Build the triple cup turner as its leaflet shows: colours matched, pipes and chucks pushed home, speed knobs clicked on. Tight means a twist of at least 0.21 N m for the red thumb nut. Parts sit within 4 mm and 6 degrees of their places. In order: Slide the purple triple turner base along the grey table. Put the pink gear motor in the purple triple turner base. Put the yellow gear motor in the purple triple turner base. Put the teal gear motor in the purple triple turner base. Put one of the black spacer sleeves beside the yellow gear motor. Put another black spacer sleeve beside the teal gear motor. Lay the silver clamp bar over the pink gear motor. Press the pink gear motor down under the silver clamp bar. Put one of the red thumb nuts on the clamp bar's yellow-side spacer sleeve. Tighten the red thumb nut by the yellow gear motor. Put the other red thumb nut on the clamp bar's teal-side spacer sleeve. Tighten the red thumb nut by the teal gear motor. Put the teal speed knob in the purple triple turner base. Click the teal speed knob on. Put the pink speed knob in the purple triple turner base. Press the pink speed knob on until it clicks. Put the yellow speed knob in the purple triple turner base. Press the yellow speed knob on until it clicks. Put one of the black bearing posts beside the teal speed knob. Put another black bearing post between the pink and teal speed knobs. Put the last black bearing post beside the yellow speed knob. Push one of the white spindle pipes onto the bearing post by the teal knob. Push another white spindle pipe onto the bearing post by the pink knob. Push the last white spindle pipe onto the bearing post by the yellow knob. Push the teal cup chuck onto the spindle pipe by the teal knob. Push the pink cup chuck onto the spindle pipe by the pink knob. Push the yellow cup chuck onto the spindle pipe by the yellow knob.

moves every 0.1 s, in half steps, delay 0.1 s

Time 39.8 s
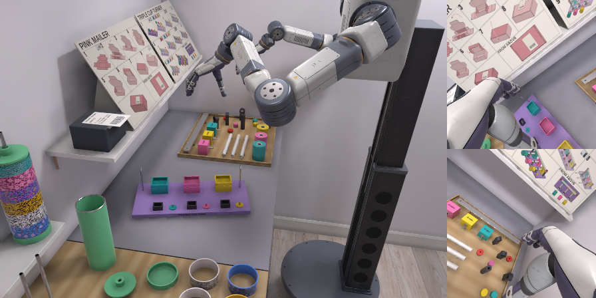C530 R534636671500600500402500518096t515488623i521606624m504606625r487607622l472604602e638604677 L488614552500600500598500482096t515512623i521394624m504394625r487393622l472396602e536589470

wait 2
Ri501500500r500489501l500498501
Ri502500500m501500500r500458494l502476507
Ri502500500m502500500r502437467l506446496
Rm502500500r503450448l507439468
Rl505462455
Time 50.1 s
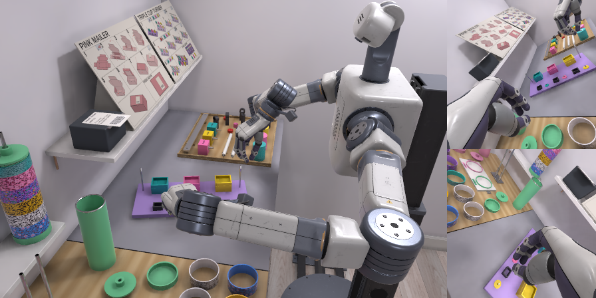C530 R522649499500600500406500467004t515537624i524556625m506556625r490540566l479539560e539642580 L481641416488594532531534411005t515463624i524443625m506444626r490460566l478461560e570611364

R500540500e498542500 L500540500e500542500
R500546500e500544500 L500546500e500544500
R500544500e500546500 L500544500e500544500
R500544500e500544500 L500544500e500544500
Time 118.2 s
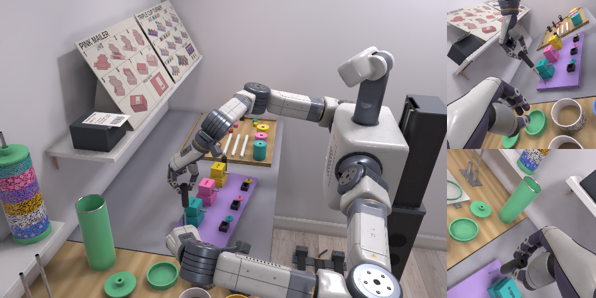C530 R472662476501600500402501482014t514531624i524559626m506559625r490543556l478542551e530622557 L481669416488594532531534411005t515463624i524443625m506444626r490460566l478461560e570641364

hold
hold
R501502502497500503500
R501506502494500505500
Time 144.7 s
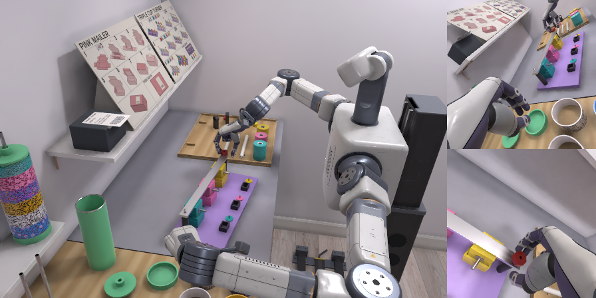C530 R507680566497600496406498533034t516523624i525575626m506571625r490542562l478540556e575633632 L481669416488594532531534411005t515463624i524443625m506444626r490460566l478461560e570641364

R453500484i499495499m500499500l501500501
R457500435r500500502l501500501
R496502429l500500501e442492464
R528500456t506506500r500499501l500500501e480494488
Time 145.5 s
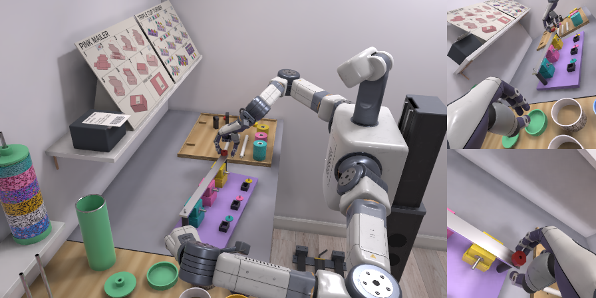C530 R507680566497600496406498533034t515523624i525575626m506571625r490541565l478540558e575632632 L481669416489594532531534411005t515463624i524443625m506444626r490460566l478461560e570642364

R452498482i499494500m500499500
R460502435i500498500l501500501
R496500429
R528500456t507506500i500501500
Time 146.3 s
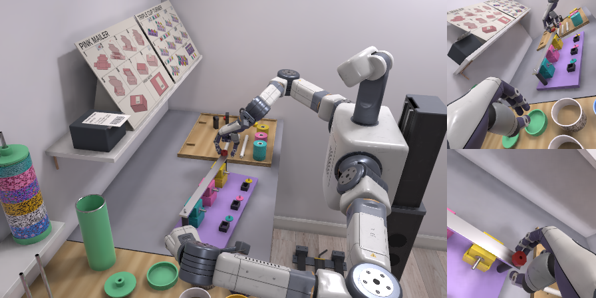C530 R507680566497600496406498533034t515524624i525575626m506571626r490540566l479539559e575633632 L481669416488594532531534411005t515463624i524443625m506444626r490460566l478461560e570641364

R452500485i499494499m500499499
R458500436i500499500e429494457
R496500429e442492464
R530500455e479494487
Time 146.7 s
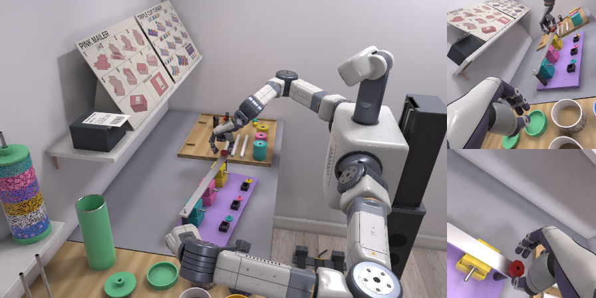C530 R501680560497600496406499533035t513520625i524570626m506570625r490540566l479539559e566632627 L481669416488594532531534411005t515463624i524443625m506444626r490460566l478461560e570640364

R548500518e535498521
R540500565t500501500
R507502575
R473502546m499494499
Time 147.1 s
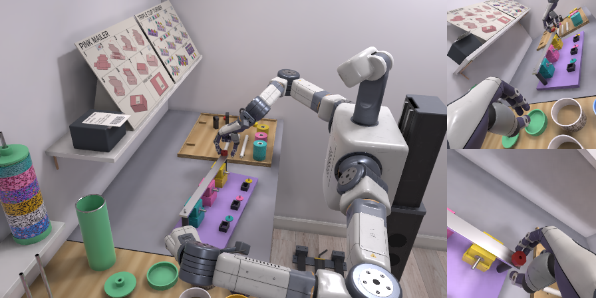C530 R507680566497600496406498533034t515524624i525574626m506571625r490540566l479539559e575633632 L481669416488594532531534411005t515463624i524443625m506444626r490460566l478461560e570641364

R453500484i498495499m500499500
R457500435i499499499
R496500429e441492463
R530500455t508506500e479494487
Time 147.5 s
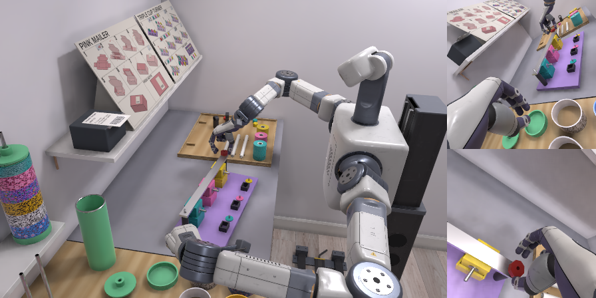C530 R501680560497600496406499533035t512520625i523570625m506570625r490540566l479539559e566633627 L481669416488594532531534411005t515463624i524443625m506444626r490460566l478461560e570641364

R548502518e535494521
R542500564t501501500
R507502575
R473502546m499494499
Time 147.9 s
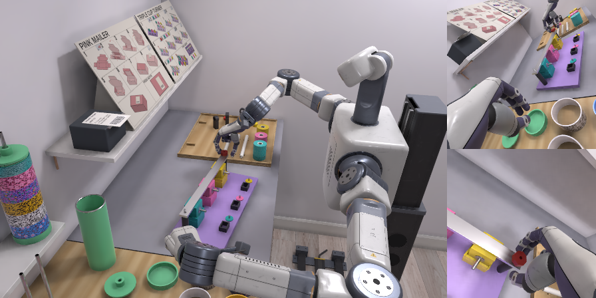C530 R507680566497600496406498533034t516524625i524574625m506571625r490540566l479539559e574633632 L481669416489594532531534411005t515463624i524443625m506444626r490460566l478461560e570641364

R452502485t499500500i499495500
R458500436i500499500m500499500
R496500429m500501500
R530500455t508506500
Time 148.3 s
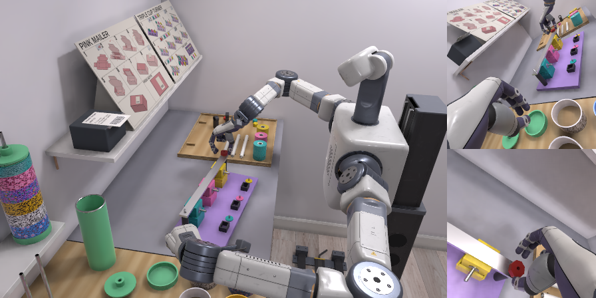C530 R501680560497600496406499533035t512520625i523570625m506570625r490540566l479539559e566633627 L481669416488594532531534411005t515463624i524443625m506444626r490460566l478461560e570641364

R548500518e536494522
R542500567
R507500575
R474502544m500494499
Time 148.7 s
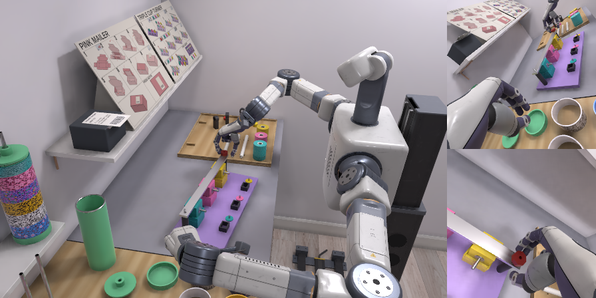C530 R507680566497600496406498533034t515523624i524574626m506572625r490540566l479539559e575633632 L481669416488594532531534411005t515463624i524443625m506444626r490460566l478461560e570641364

R452500482i499495500m500498500
R457502435i500499500
R496502429
R530500457m500501500e480490485
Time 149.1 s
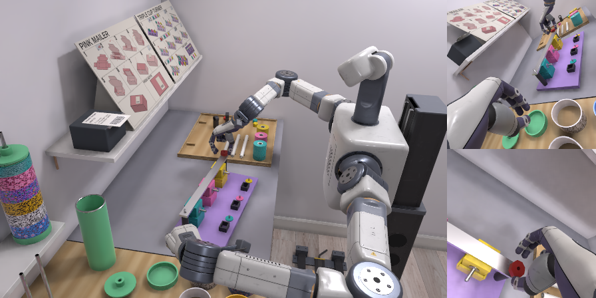C530 R501680560497600496406499533034t513520625i524570625m506570625r490540566l479539559e566633627 L481669416488594532531534411005t515463624i524443625m506444626r490460566l478461560e570641364

R549500519
R542498567
R507502575m499496499
R473502546m499494499
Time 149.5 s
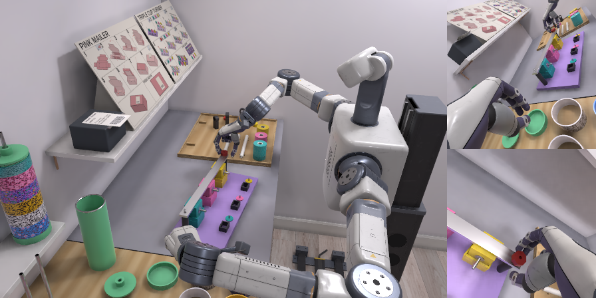C530 R507680566497600496406498533034t515523624i525574626m506572625r490540566l479539559e575633632 L481669416488594532531534411005t515463624i524443625m506444626r490460566l478461560e570641364

R452500482i499495500
R456500437i500499500
R488502445m500501500
R516500482e496496498
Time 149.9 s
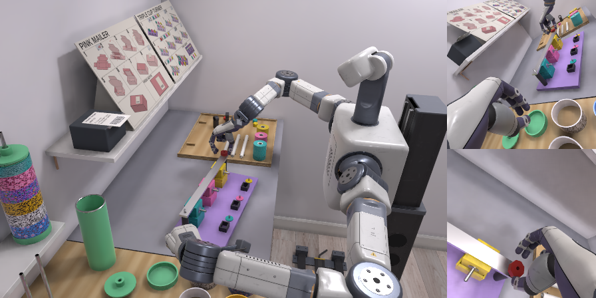C530 R500680561498600496406499533036t513519625i524570625m506570625r490540566l479539559e566633627 L481669416488594532531534411005t515463624i524443625m506444626r490460566l478461560e570641364

R525500515t504505500e524492514
R519500520t501501500e523496515 Le500500500
hold
R500498503t499500500
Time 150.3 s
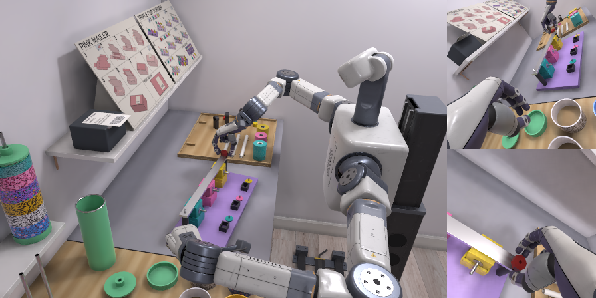C530 R504680563497600496406498534032t516523625i524570625m506571625r490540566l479539559e570632630 L481669416488594532531534411005t515463624i524443625m506444626r490460566l478461560e570641364

Rt499500500
hold
hold
hold
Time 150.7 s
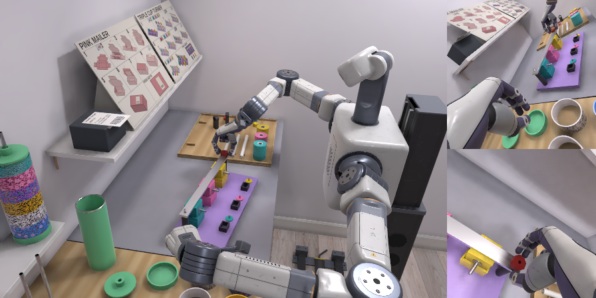C530 R504680563497600496406498533032t515524625i524570625m506571625r490540566l479539559e570632630 L481669416488594532531534411005t515463624i524443625m506444626r490460566l478461560e570641364

R499502498
R495502494
R491502486
R501500473
R514500470
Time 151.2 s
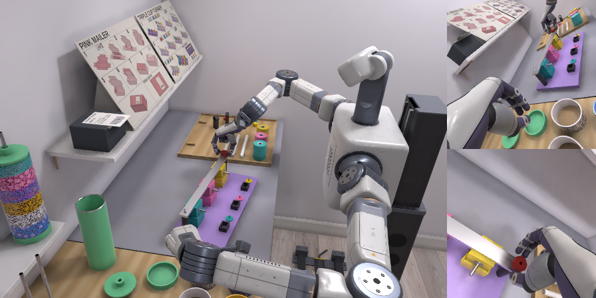C530 R503681562497600496406498533032t515524625i524570625m506571625r490540566l479539559e568633628 L481669416488594532531534411005t515463624i524443625m506444626r490460566l478461560e570641364

R530500509
R530500556m500497499
R505500569m500494499
R473500546m500493499
